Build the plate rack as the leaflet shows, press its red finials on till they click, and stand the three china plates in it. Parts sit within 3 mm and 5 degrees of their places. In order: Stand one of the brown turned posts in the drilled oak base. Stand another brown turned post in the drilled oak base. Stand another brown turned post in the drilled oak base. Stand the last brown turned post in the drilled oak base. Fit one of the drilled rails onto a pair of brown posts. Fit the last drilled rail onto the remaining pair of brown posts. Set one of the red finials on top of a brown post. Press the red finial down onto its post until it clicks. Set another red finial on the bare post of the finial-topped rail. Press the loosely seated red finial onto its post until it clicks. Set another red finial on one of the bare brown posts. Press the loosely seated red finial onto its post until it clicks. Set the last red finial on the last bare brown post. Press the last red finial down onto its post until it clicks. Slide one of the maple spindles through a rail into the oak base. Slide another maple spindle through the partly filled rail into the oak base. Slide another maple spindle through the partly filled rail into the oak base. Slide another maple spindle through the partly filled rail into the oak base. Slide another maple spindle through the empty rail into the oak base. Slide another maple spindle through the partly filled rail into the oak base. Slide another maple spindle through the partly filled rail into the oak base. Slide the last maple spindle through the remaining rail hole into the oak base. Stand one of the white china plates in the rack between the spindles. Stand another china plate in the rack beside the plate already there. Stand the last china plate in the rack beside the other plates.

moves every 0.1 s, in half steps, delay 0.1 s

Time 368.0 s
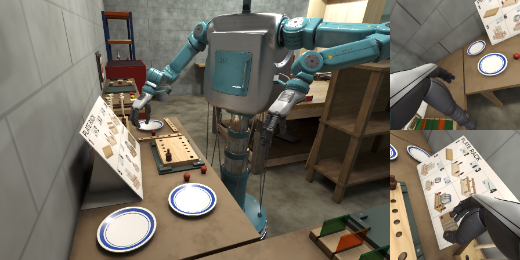C523 R436592491499600500436500423035t515522624i524572625m507572626e461552582 L559567399500600500569500572096t515512623i521394624m504394625e646501428

R431498575
R429498576
R429500576
R431500575
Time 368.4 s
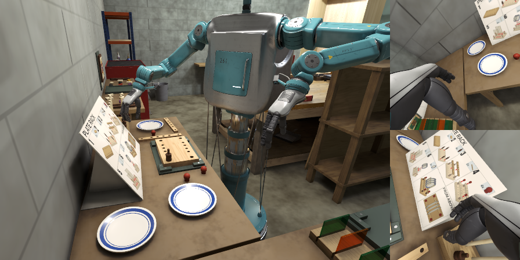C523 R421592508499600500436500423035t515522624i524572625m507572626e458543596 L559567399500600500569500572096t515512623i521394624m504394625e646501428

R433510572501500499500
R439522566
R455538548
R476550527
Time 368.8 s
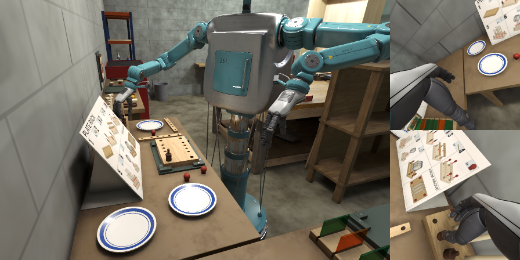C523 R408597522500600501436500423035t515522624i524572625m507572626e456536603 L559567399500600500569500572096t515512623i521394624m504394625e646501428

R491556511
R497556503
R500548500
R500538500
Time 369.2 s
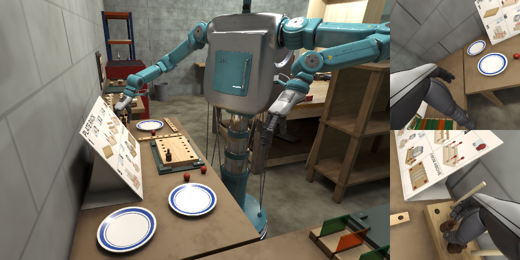C523 R407608523500600501436500423035t515522624i524572625m507572626e458541601 L559567399500600500569500572096t515512623i521394624m504394625e646501428

R500524500
hold
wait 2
Rt500506500i500496500m500495500
Ri500495500m500494500
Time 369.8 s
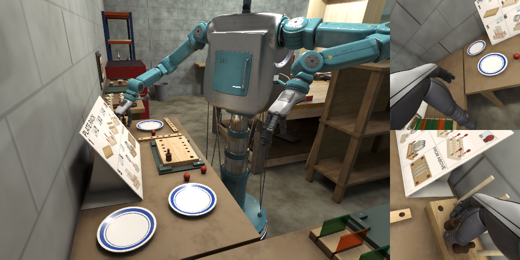C523 R407611523500600501436500423035t515522624i524572625m507571626e459542600 L559567399500600500569500572096t515512623i521394624m504394625e646501428

Rt500506500i500495500m500494500
Rt500505500i500495500m500494500
Rt500504500i500495500m500494500
Rt500504500i500495500m500494500
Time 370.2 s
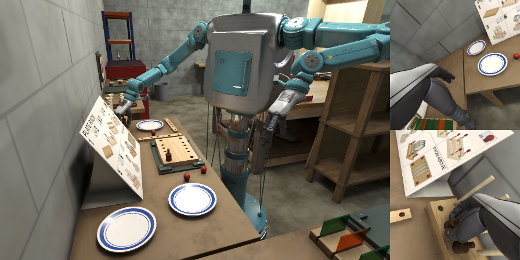C523 R407611523500600501436500423020t516530625i524565625m507563626e459542600 L559567399500600500569500572096t515512623i521394624m504394625e646501428

Rt500505500i500495500m500499500
Rt499500500i500495500m500500499
Rt500503499i499499500m500496499
Rt500508498i499497499m500493498
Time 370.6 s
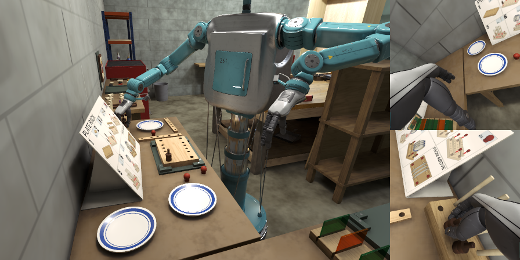C523 R407611523500600501436500423016t515530625i525561626m507562626e459542600 L559567399500600500569500572096t515512623i521394624m504394625e646501428

Rt501511497
Ri499496498
R503494500m499494497
R503476500t501510497
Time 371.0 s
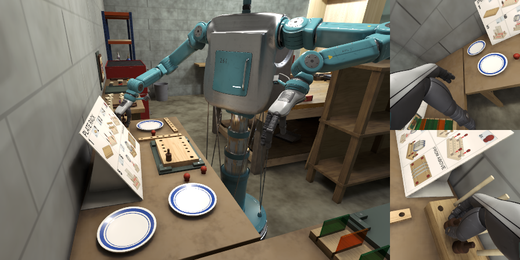C523 R407611523500600501436500423014t515532625i524561625m507561626e459542600 L559567399500600500569500572096t515512623i521394624m504394625e646501428

R504458499499500499500
R508444494t501510497
R525444486501498496500i499495499
R551454469503496494500t501511497m500493498
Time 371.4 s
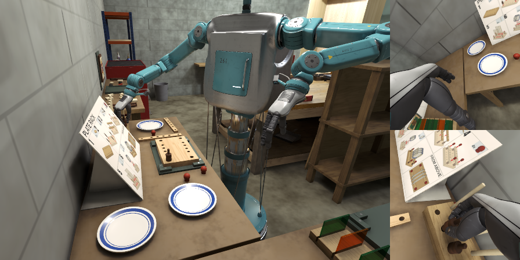C523 R409602522500600500436501423014t516532624i524561625m506561626e457538603 L559567399500600500569500572096t515512623i521394624m504394625e646501428

R572470456503494492500
R585486449501494490500i499494498m500493497
R589494448503494489500t501513496m500492497
R589500448503494489500
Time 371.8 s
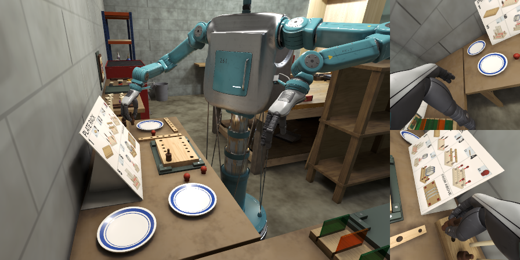C523 R425596513507600502439506421014t516532624i524561625m506560626e458542599 L559567399500600500569500572096t515512623i521394624m504394625e646501428

R589502448503494489500
R591506449504494490500
R586512451504494490500e511532455
R576524455503494492500
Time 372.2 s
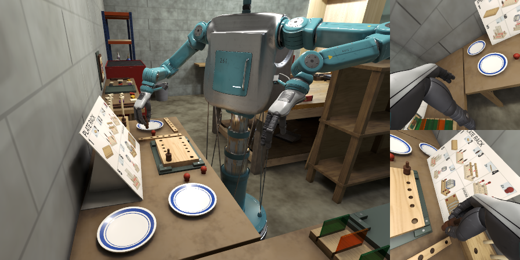C523 R445597502514599505443513419014t516532624i524561625m507560626e461549590 L559567399500600500569500572096t515512623i521394624m504394625e646501428

R558534465501496493500
R533538482501498496500
R513532493500498497500
hold
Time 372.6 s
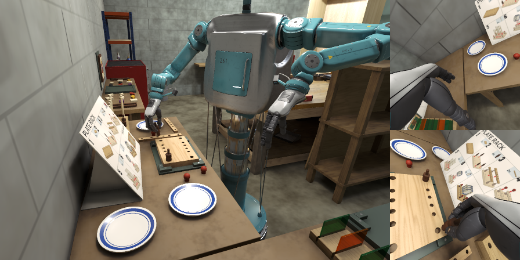C523 R455604496518598508446516417014t516532624i524561625m507560626e465554585 L559567399500600500569500572096t515512623i521394624m504394625e646501428

R500504500
hold
hold
R501502501501500501500
R504506501501500504500
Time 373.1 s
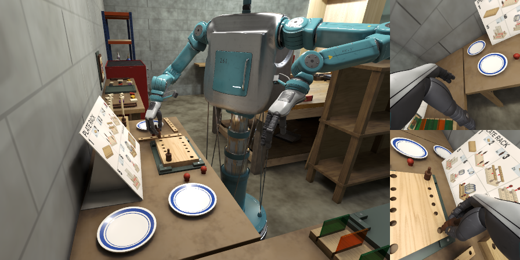C523 R455605496518598507446516417014t516532624i524561625m507560626e465554585 L559567399500600500569500572096t515512623i521394624m504394625e646501428

R506510503501500507500
R506510503500500508500
R506508503
R506508503
